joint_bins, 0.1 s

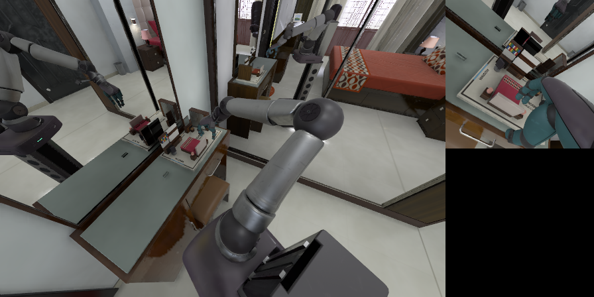R joints 83 43 69 100 -17 37 -44, 515 -187 225, 1 0 -100, 90 43 1, 54, tips 15 12 125, 23 81 125, 6 82 125, -10 40 66, -21 39 60. Torso joints 669. Base. Head -38 48. Camera 3 104 775, 53 -41 -75, -61 -79 0

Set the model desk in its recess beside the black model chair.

128 128 128 128 128 128 128 145 128 128 128 128 128 128 128 128 128 128 128 128 128 128 128 128 128 128 128 128 128
